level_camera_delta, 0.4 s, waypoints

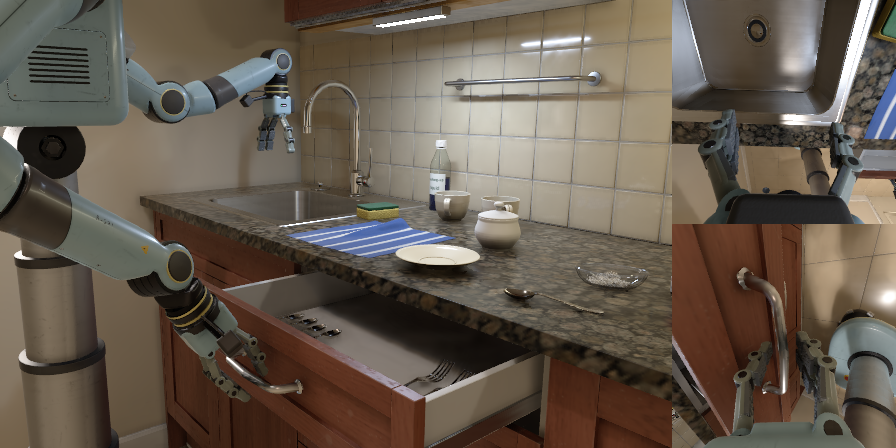R -128 395 804, 43 84 34, -67 55 -50, 32. L -156 113 1559, 0 100 0, 61 0 -79, 104. Camera 418, 0 19 98, 100 0 0

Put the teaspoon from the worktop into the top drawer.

R494485494498499499499 L500500500
